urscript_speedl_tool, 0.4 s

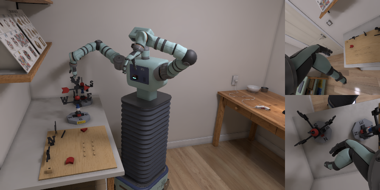R -595 511 1843, -62 52 58, 40 85 -33, 29, tips 13 18 104, 18 60 105, 3 60 105. L -60 306 1249, 0 100 0, 62 0 78, 81, tips 13 10 103, 18 -89 104, 3 -90 105. Base. Camera 807, 1 34 94, 100 -4 0

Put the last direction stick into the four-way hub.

speedl(in_tool([-0.077, 0.002, -0.043, 0.26, 0.39, 0.53]), a=5) # right
rq_move(161) # right
set_thumb([0.000, 0.000, 0.000]) # right
set_index([0.000, 0.000, 0.000]) # right
set_middle([0.000, 0.000, 0.000]) # right
speedl(in_tool([0.000, 0.000, 0.000, 0.00, 0.00, 0.00]), a=5) # left
rq_move(0) # left
set_thumb([0.000, 0.000, 0.000]) # left
set_index([0.000, 0.000, 0.000]) # left
set_middle([0.000, 0.000, 0.000]) # left
set_base([0.000, 0.000, 0.000])
